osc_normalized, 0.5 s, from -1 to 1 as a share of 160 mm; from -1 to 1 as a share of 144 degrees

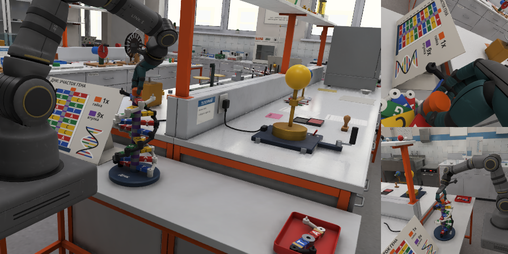R 469 37 303, -18 9 -98, 57 82 -3, 24, tips 12 20 104, 18 57 105, 3 56 104. Base. Camera -341 -646 487, 83 49 -27, 52 -85 7

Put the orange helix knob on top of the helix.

[0.000, 0.000, -0.002, 0.001, -0.001, -0.339, 0.78, 0.000, 0.000, 0.000, 0.000, 0.000, 0.000, 0.000, 0.000, 0.000, 0.000, 0.000, 0.000]
